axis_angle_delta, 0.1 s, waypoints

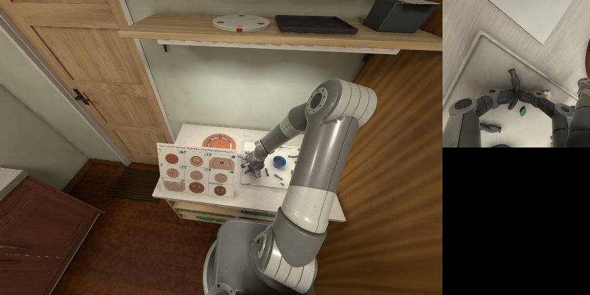R 525 23 875, 13 8 -99, 86 49 15, 7, tips 0 -18 158, 30 120 161, 0 13 160, -30 119 161. Base. Camera 16 164 1702, 63 6 -77, 10 -100 0

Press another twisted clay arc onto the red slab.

position: 0.0 0.0 0.0; rotation: 0.05 -0.70 0.71 0.7; gripper: 0.0; thumb: 0.0 0.2 -0.1; index: 0.0 -0.8 0.6; middle: 0.0 -0.5 -0.2; ring: 0.0 -0.8 0.6
